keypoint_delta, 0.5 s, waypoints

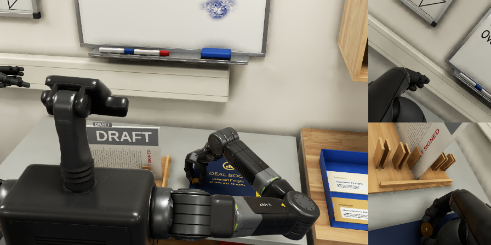R 36 895 1161, 0 100 -1, -64 1 77, 17, tips 12 31 124, 24 63 125, 6 63 125, -10 40 59, -21 40 54. L -508 571 1264, 85 30 43, 44 1 -90, 96, tips 15 12 123, 21 -106 124, 4 -106 125, -13 -107 122, -28 -104 102. Base. Camera 1823, 0 50 86, 100 1 0

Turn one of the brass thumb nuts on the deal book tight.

R500500499505501500490500501t500497500i500503500m500503500r500500501l500500501 L500500500499500500499500500 B500500500
